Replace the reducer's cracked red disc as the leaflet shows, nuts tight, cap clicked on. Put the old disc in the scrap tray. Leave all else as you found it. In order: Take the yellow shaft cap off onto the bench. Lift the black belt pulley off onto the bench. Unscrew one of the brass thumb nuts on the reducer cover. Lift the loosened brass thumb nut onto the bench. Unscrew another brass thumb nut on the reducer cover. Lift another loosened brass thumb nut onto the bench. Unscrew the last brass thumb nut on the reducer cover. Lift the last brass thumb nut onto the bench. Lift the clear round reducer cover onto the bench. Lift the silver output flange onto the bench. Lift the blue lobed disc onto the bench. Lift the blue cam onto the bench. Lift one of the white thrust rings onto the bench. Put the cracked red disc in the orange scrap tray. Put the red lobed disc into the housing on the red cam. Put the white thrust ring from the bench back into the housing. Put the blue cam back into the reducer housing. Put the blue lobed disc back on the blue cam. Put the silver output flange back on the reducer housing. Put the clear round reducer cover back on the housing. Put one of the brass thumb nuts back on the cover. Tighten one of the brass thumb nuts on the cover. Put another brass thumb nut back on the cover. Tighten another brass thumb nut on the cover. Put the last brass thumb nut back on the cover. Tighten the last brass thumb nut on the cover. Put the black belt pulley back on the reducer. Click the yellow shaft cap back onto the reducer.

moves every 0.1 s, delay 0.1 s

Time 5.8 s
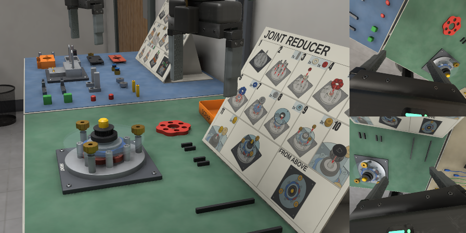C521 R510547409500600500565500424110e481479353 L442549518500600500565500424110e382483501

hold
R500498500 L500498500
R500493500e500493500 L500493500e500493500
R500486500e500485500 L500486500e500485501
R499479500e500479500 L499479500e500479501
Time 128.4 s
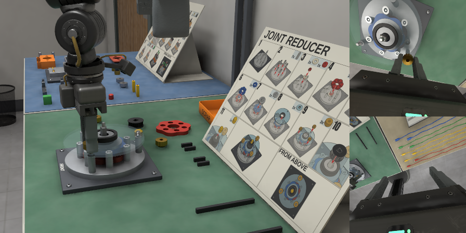C521 R496512326500600500516500401110e443443294 L459584430500600500538500408026e447470473

L500500500500457500500
L500499500500447500500
L500499500500445500500
L499499500500445500500e501505505
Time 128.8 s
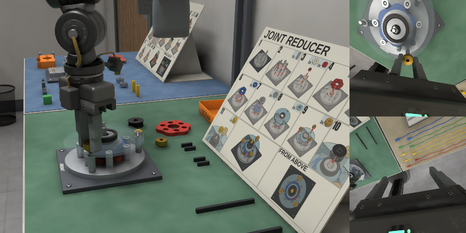C521 R496512326500600500516500401110e443443294 L459584430500600500578500438026e448473475

L499499500500443500500
L499499500500444500500
L499499500500444500500
L499499500499444500500e501505505
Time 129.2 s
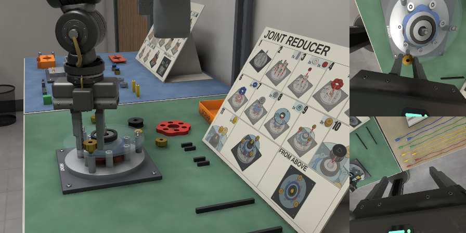C521 R496512326500600500516500401110e443443294 L460584430500600500599500512026e449476477

L499499500499445500500
L499499500500444500500
L499498500500444500500
L498498500500444500500
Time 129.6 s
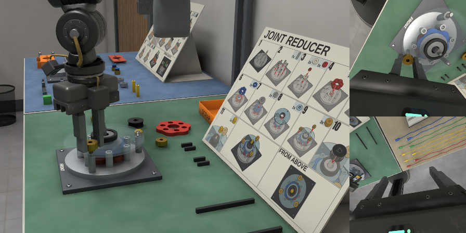C521 R496512326500600500516500401110e443443293 L460584430500600500560500580026e449479479

L498498500500445500500e500504503
L498498500500445500500
L498498500500444500500
L498498500499444500500
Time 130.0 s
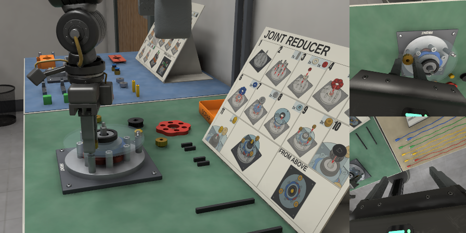C521 R497512326500600500516500401110e443443294 L460584430500600500484500599026e450482481

L498498499499444500500e501506503
L498498499500444500500
L499498499500445500500
L499498499499444500500e500506503
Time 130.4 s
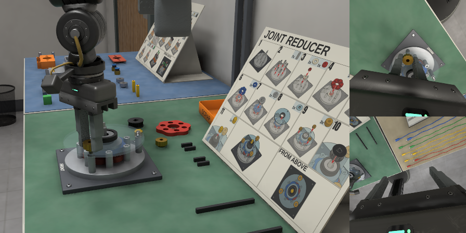C521 R497512326500600500516500401110e443443293 L460583430500600500418500558026e450485483

L499497499499445500500
L499497499499445500500
L499497499500445500500
L499499499500445500500e500503503
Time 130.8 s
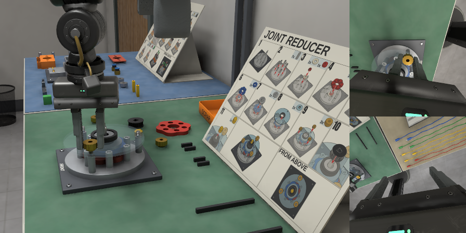C521 R496512326500600500516500401110e443443293 L460583430500600500402500481026e450488484

L500500500500447500500
L500500500500466500500
hold
hold
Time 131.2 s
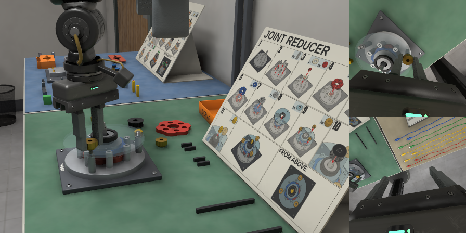C521 R496512326500600500516500401110e443443294 L459583430500600500435500424026e450490485

hold
L499491499500501500500
L499483498500504500500e497480497
L497483494500514500500e496471491
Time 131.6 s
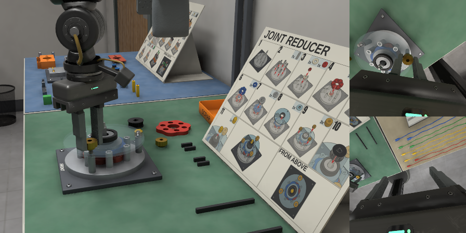C521 R496512326500600500516500401110e443443294 L459582430500600500436500423026e450489485

L494488488500526500500
L492494481500539500500
L491497477500549500500
L490500475500554500500e503493473
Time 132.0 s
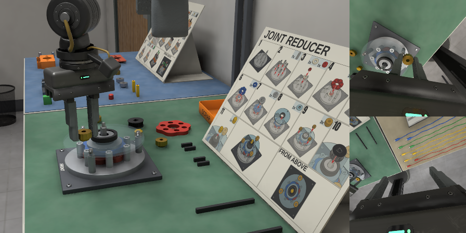C521 R496512326500600500516500401110e443443294 L457576425500600500414500449026e450480480

L489500474500555500500e502491471
L489500474500555500500
L489502475500554500500
L491512478500548500500
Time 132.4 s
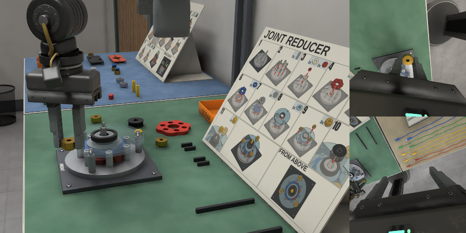C521 R496512326500600500516500401110e443443294 L453577415500600500403500524026e451478468

L493524482500538500500
L496535489500524500500
L498540495499512500500
L499539499499505500500
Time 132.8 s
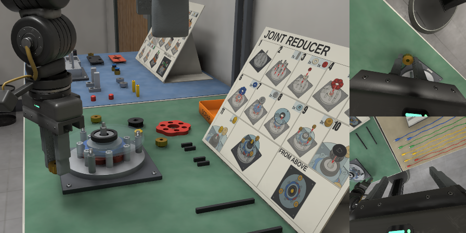C521 R496512326500600500516500401110e443443294 L450585407500600500431500572026e453484459

L499532500
L499521500
L500513500
L500506500
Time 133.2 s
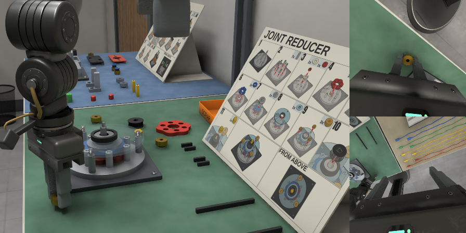C521 R496512326500600500516500401110e443443294 L450599407500600500434500575026e455495457

hold
hold
L500500501500500500515
L500499501
L500492500
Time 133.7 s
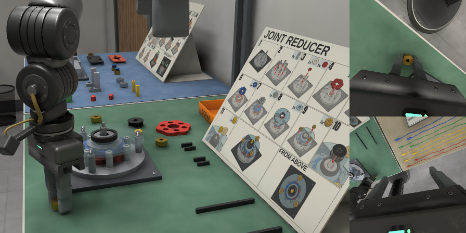C521 R496512326500600500516500401110e443443294 L450601407500600500434500575026e455496457

L500482500
L500468500
L499458501
L501452504501498500500
